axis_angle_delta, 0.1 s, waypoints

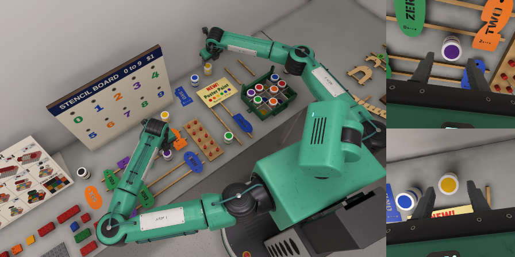R 811 -5 105, 25 5 -97, 17 -99 0, 55. L 451 390 109, 1 1 -100, 17 -98 0, 55. Base. Camera -45 404 1221, 43 -14 -89, -42 -90 -7

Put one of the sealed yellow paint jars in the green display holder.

right position: 0.0 0.1 0.0; rotation: -0.70 -0.30 -0.65 0.2
left position: 0.0 0.0 0.0; rotation: -0.41 -0.04 -0.91 0.4
base: 0.0 0.0 0.0
